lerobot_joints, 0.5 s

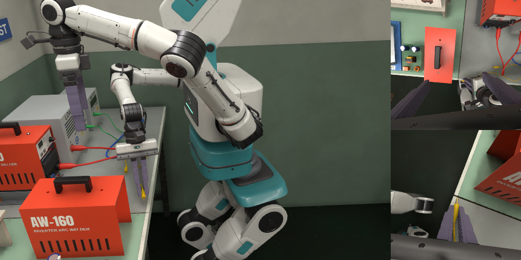R joints 99 5 -96 102 -85 64 8, 347 134 833, 1 33 -94, 100 -2 0, 11. L joints 147 16 -130 59 -36 105 -149, 478 175 1146, 0 0 -100, 0 -100 0, 128. Torso joints 240. Base. Camera 373 995 1484, -21 -86 -46, -97 25 -4
{"right_j1.pos": 99.1, "right_j2.pos": 5.3, "right_j3.pos": -96.0, "right_j4.pos": 102.3, "right_j5.pos": -84.8, "right_j6.pos": 64.1, "right_j7.pos": 7.7, "right_grip.pos": 9, "left_j1.pos": 146.9, "left_j2.pos": 15.7, "left_j3.pos": -130.3, "left_j4.pos": 59.1, "left_j5.pos": -35.6, "left_j6.pos": 105.1, "left_j7.pos": -149.4, "left_grip.pos": 100, "t1.pos": 239.5, "forward.pos": 0.0, "left.pos": 0.0, "turn_left.pos": 0.0}

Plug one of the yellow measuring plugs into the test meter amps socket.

{"right_j1.pos": 107.6, "right_j2.pos": 25.8, "right_j3.pos": -92.0, "right_j4.pos": 124.0, "right_j5.pos": -81.9, "right_j6.pos": 69.0, "right_j7.pos": 26.2, "right_grip.pos": 0, "left_j1.pos": 147.0, "left_j2.pos": 15.7, "left_j3.pos": -130.3, "left_j4.pos": 59.0, "left_j5.pos": -35.6, "left_j6.pos": 105.1, "left_j7.pos": -149.4, "left_grip.pos": 100, "t1.pos": 239.5, "forward.pos": 0.2, "left.pos": 0.0, "turn_left.pos": 0.0}
